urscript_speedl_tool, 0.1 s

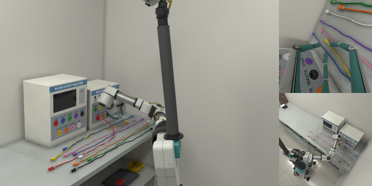R -97 701 2134, 37 62 70, -29 79 -54, 38, tips 0 -25 200, 22 13 200, -22 13 199. Base. Camera 1660, 1 23 97, 100 -6 0

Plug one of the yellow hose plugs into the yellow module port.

speedl(in_tool([0.001, 0.014, 0.054, -0.01, 0.08, 0.06]), a=5)
rq_move(199)
set_thumb([0.000, 0.000, 0.000])
set_index([0.000, 0.000, 0.000])
set_middle([0.000, 0.000, 0.000])
set_base([0.000, 0.000, 0.00])
